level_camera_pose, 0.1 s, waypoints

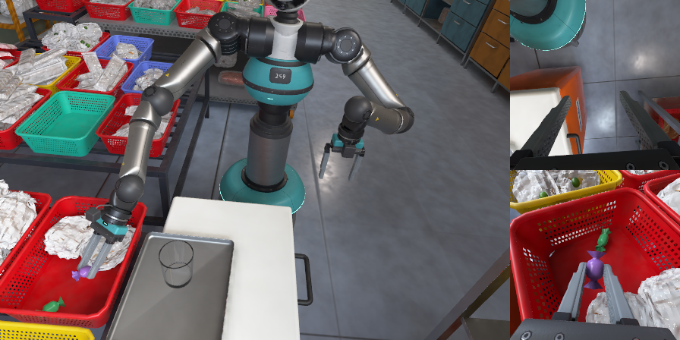R -353 758 486, -40 70 -59, -83 0 55, 27. L 305 635 773, 0 100 0, 100 0 -3, 80. Camera 831, 6 63 77, 100 -9 0
R412689372460570441417500555027 L576659443500600500600500497080

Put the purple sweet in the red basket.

R412689372460570441417500555042 L576659443500600500600500496080
